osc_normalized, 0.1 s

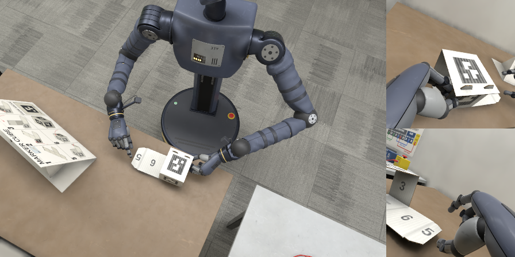R 498 -223 68, 51 41 -75, 74 23 63, 32, tips 16 16 125, 21 86 126, 6 41 64, -10 38 59, -21 38 54. L 484 21 64, -13 -89 -44, -99 11 8, 0, tips 15 -40 124, 24 -49 125, 6 -51 125, -10 -43 55, -22 -42 50. Base. Camera 831 82 1196, -40 -6 -91, -24 97 4

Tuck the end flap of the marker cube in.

[-0.001, -0.002, -0.034, -0.013, -0.001, -0.020, 0.33, 0.000, 0.000, 0.000, 0.000, 0.000, 0.000, 0.000, 0.000, 0.000, 0.000, 0.000, 0.000, 0.000, 0.000, 0.000, 0.006, 0.011, 0.002, -0.026, 0.000, 0.013, 1.00, 0.000, 0.000, 0.000, 0.000, 0.000, 0.000, 0.000, 0.000, 0.000, 0.000, 0.000, 0.000, 0.000, 0.000, 0.000, 0.000, 0.000, 0.000]
